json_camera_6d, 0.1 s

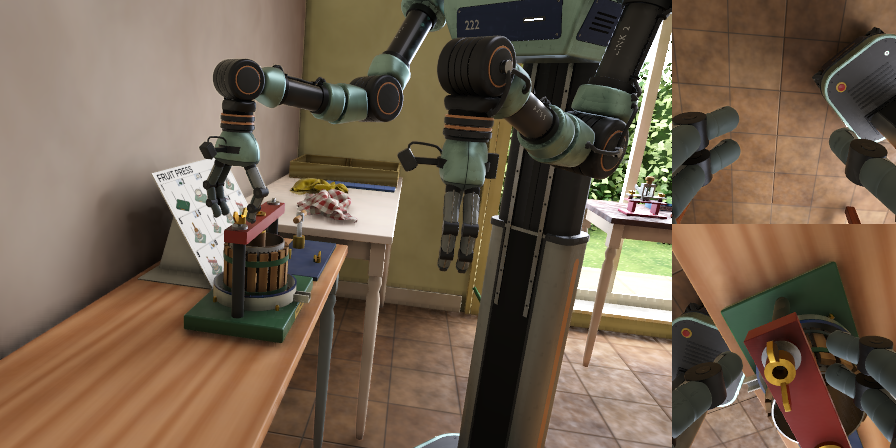R -185 -24 913, -7 96 25, -87 -18 45, 52, tips 0 -35 145, 12 34 146, -12 34 147. L 153 36 658, -7 97 25, 13 -24 96, 56, tips 0 38 145, 12 -36 147, -12 -36 147. Base. Camera 1228, 7 -97 -25
{"right": {"position": [-0.185, -0.024, 0.913], "rotation": [-0.482, 0.190, -0.855, -0.873, -0.184, 0.451], "gripper": 0.052, "thumb": [0.000, -0.035, 0.145], "index": [0.012, 0.034, 0.146], "middle": [-0.012, 0.034, 0.147]}, "left": {"position": [0.153, 0.036, 0.658], "rotation": [-0.989, -0.101, 0.106, 0.128, -0.238, 0.963], "gripper": 0.056, "thumb": [0.000, 0.038, 0.145], "index": [0.012, -0.036, 0.147], "middle": [-0.012, -0.036, 0.147]}, "base": [0.000, 0.000, 0.000]}

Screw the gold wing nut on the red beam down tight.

{"right": {"position": [-0.206, -0.025, 0.911], "rotation": [-0.466, 0.188, -0.864, -0.882, -0.174, 0.438], "gripper": 0.060, "thumb": [0.000, -0.039, 0.145], "index": [0.012, 0.038, 0.146], "middle": [-0.012, 0.038, 0.146]}, "left": {"position": [0.153, 0.035, 0.658], "rotation": [-0.989, -0.101, 0.107, 0.128, -0.237, 0.963], "gripper": 0.057, "thumb": [0.000, 0.038, 0.145], "index": [0.012, -0.036, 0.147], "middle": [-0.012, -0.036, 0.147]}, "base": [0.000, 0.000, 0.000]}
